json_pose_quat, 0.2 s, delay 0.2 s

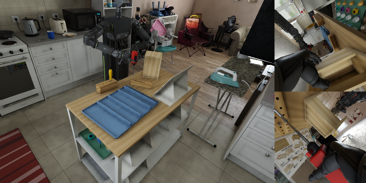R 624 -272 1063, 100 1 -5, -1 99 -10, 30, tips 12 -1 106, 22 45 100, 4 38 100, -12 39 99, -24 48 90. L 447 -6 963, 95 19 -25, -22 97 -12, 56, tips 13 -5 104, 18 -74 105, 4 -74 105, -11 -74 102, -23 -76 91. Base. Camera 1511 -1262 1646, -54 62 -57, 72 69 7
{"right": {"position": [0.624, -0.272, 1.063], "rotation": [0.690, -0.040, 0.722, -0.033], "gripper": 0.030, "thumb": [0.012, -0.001, 0.106], "index": [0.022, 0.045, 0.100], "middle": [0.004, 0.038, 0.100], "ring": [-0.012, 0.039, 0.099], "little": [-0.024, 0.048, 0.090]}, "left": {"position": [0.447, -0.006, 0.963], "rotation": [0.612, -0.125, 0.781, 0.022], "gripper": 0.056, "thumb": [0.013, -0.005, 0.104], "index": [0.018, -0.074, 0.105], "middle": [0.004, -0.074, 0.105], "ring": [-0.011, -0.074, 0.102], "little": [-0.023, -0.076, 0.091]}, "base": [0.000, 0.000, 0.000]}

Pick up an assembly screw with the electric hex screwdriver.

{"right": {"rotation": [0.689, -0.041, 0.723, -0.034], "gripper": 0.015, "thumb": [0.010, 0.023, 0.108], "index": [0.016, 0.032, 0.093], "middle": [0.005, 0.031, 0.095], "ring": [-0.009, 0.032, 0.093], "little": [-0.020, 0.042, 0.087]}, "left": {"position": [0.493, 0.033, 0.936], "rotation": [0.695, -0.069, 0.704, 0.129]}}
